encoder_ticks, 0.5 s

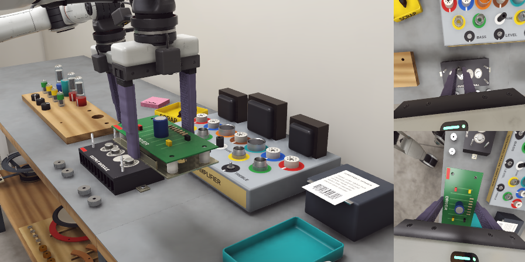R joints 125 27 -117 80 -58 87 -70, 513 -164 1003, 0 0 -100, 90 43 0, 92. L joints 98 37 -84 105 93 -99 -84, 454 153 940, 9 5 -99, 47 -88 0, 18. Torso joints 290. Camera 467 -850 1288, 14 92 -36, 99 -16 -3
3467,2352,715,2963,1385,3033,1251,92,3160,2466,1087,3245,3103,921,1098,18,290

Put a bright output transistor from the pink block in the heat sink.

3468,2353,716,2963,1386,3034,1251,82,3117,2393,1051,3260,3057,979,1151,0,290
